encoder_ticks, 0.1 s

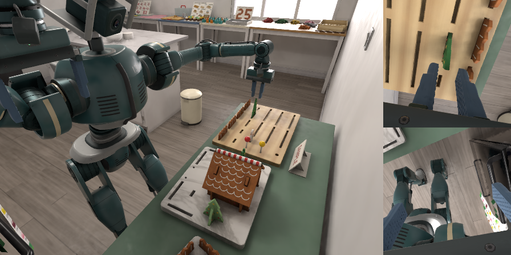R joints 157 55 -106 112 -39 112 -118, 270 -239 393, 0 0 -100, 0 -100 0, 110. L joints 114 96 -104 96 89 -100 -83, 336 558 132, 0 -1 -100, -99 -13 0, 24. Torso joints 363. Base. Camera 700 -355 573, -54 64 -55, 77 64 -1
3837,2678,839,3324,1604,3323,702,110,3346,3142,862,3139,3059,914,1108,24,363,0,0,2048

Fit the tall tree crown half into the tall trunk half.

3837,2677,839,3324,1604,3323,703,110,3337,3144,855,3141,3057,930,1108,24,363,0,0,2048
